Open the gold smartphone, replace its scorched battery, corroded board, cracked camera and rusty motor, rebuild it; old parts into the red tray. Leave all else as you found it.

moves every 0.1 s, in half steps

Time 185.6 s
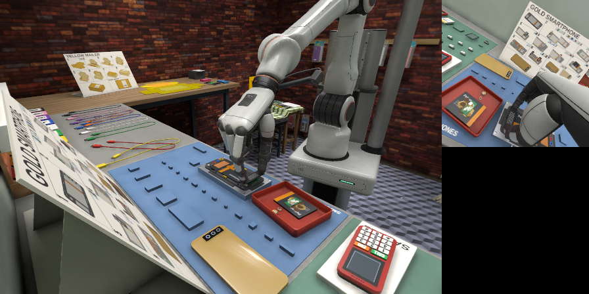C525 R517575379507599491423499436026t521533677i521596678m509564589r486561580l469559572e606474473

R496502498
R495504497500498500500
R497506500
R498508501
R501508502498498501500
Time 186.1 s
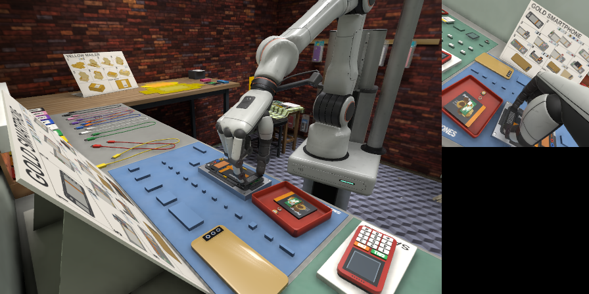C525 R516577378507599491424500436025t521533677i521596678m509564590r486561580l469559573e605474472

R503508500
R503506500500504500500
R503508500
R500512500500498500500t501511498i502490498m500500499r500500499
R500520500t502513498i502488497
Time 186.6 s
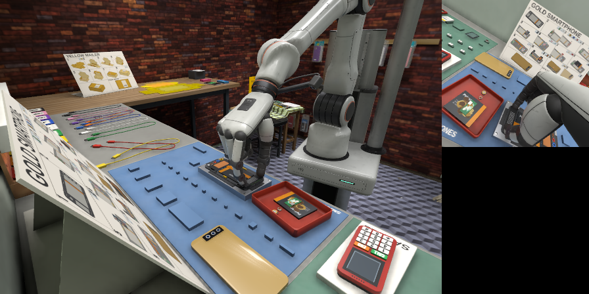C525 R516578378506599490424499436026t521533676i521595678m509564590r486561580l469559572e605474472

R501528502t501514498i502487497
R504530505t501517497i502486497
R505530503502502499500t501518496i502484496
R504522502t501519496i502483496
R504510502
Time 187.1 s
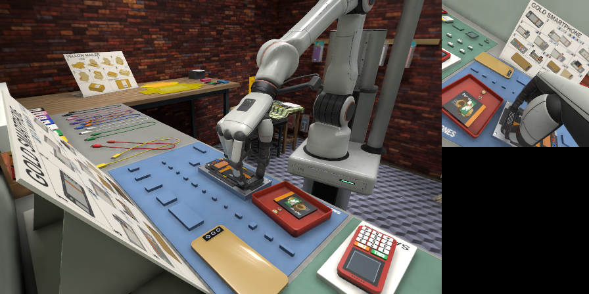C525 R516578378506599490423499436026t522533677i522595678m509564589r486561580l469559572e605474472

R504502502
R503496500
R500492500
hold
hold
